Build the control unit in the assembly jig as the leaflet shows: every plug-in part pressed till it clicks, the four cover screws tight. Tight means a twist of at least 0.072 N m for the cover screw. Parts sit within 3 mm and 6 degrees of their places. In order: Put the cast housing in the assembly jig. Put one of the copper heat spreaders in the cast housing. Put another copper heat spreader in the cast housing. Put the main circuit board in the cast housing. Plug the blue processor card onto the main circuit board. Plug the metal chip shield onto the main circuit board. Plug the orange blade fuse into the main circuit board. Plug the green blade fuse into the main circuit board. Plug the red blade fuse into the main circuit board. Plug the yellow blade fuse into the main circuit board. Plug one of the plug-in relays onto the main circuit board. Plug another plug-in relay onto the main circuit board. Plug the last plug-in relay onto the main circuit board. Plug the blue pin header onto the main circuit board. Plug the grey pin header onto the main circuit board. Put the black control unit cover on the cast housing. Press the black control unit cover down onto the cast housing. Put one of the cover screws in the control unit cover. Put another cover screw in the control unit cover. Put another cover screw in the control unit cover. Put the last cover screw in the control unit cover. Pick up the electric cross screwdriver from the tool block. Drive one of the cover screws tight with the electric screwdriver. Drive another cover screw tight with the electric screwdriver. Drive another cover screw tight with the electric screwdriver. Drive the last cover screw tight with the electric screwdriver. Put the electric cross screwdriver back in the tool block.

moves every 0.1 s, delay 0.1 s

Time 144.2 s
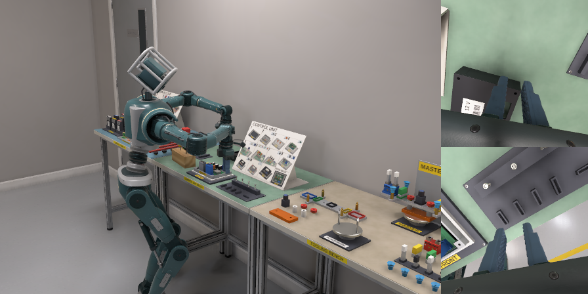C516 R505696807500600501530501404025e475641740 L509696921501600500436501577021e448631967

B496509479
hold
hold
hold
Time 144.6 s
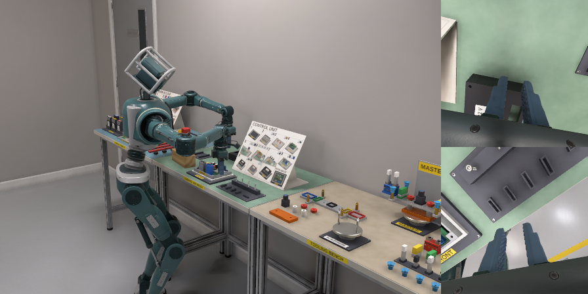C516 R500696804500600501524501403025e463641739 L511696918501600500440501580021e453631967

hold
hold
hold
L513503516
L527506533
